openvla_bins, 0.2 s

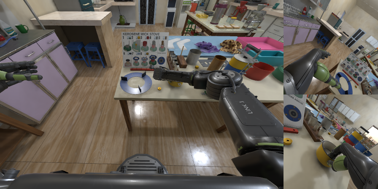R 227 -104 731, 27 46 84, 77 -63 9, 0, tips 15 43 123, 24 54 125, 7 54 125, -10 40 59, -21 40 54. L -373 -83 327, 66 -31 68, 73 50 -47, 96, tips 15 12 123, 21 -106 124, 4 -106 125, -13 -107 122, -28 -104 102. Base. Camera 542, 0 -65 -76

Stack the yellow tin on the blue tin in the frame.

128 126 127 128 128 128 0 128 128 128 128 128 128 128 128 128 128 128 127 128 129 126 128 128 128 128 128 128 255 128 128 128 128 128 128 128 128 128 128 128 128 128 128 128 128 128 128
